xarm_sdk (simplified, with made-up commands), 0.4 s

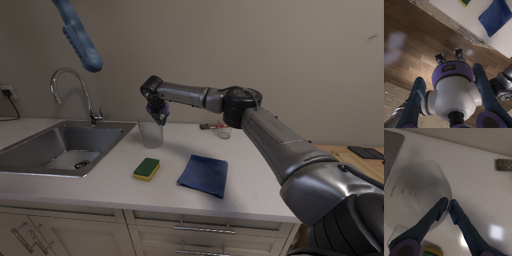R 715 -377 129, 40 -31 -86, -71 -70 -7, 2. L 307 -32 416, 0 0 -100, 0 -100 0, 100. Camera 110 -59 421, 69 -58 -44, -64 -77 0
right.set_servo_cartesian([715.3, -376.7, 129.2, -175.0, -29.9, -47.6])
right.set_gripper_position(19)
left.set_servo_cartesian([306.8, -31.7, 416.3, 179.9, 0.0, 0.1])
left.set_gripper_position(850)

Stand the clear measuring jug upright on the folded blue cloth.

right.set_servo_cartesian([715.4, -377.3, 159.4, -174.9, -29.9, -47.7])
right.set_gripper_position(0)
left.set_servo_cartesian([306.6, -31.6, 416.4, 179.8, 0.0, 0.1])
